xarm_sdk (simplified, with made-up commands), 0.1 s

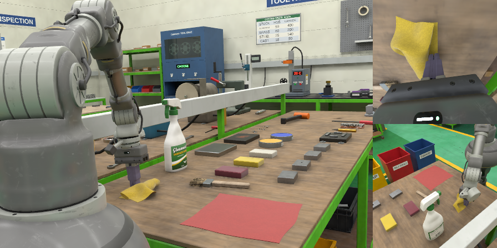R 527 271 870, 2 -7 -100, -22 97 -7, 1. Camera -303 -473 1213, 83 54 -14, 54 -84 -5
arm.set_servo_cartesian([526.9, 271.2, 870.1, -175.8, 0.0, -167.2])
arm.set_gripper_position(9)

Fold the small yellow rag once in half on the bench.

arm.set_servo_cartesian([527.1, 271.3, 867.2, -175.8, 0.0, -167.3])
arm.set_gripper_position(50)
